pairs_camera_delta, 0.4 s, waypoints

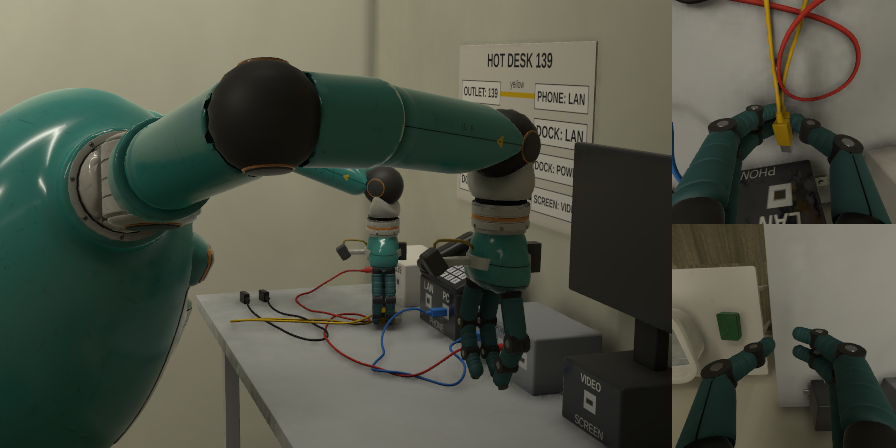R 165 151 1024, -1 99 17, -30 -16 94, 19, tips 0 -18 145, 12 17 147, -12 17 147. L 84 163 1761, 0 98 17, -1 -17 98, 9, tips 0 14 145, 12 -11 146, -12 -13 146. Base. Camera 471, 0 -99 -17

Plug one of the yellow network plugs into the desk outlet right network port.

R: position x=+0 y=-1 z=+0 grip=+1 thumb thumb_x=+0 thumb_y=+0 thumb_z=+0 index index_x=+0 index_y=+0 index_z=+0 middle middle_x=+0 middle_y=+0 middle_z=+0 | L: position x=+0 y=-41 z=-7 rotation rx=+0.0 ry=+0.0 rz=-0.1 grip=-9 thumb thumb_x=+0 thumb_y=-14 thumb_z=-6 index index_x=+0 index_y=+9 index_z=-4 middle middle_x=+0 middle_y=+12 middle_z=-4 | base forward=+0 left=+0 turn_left=+0.0
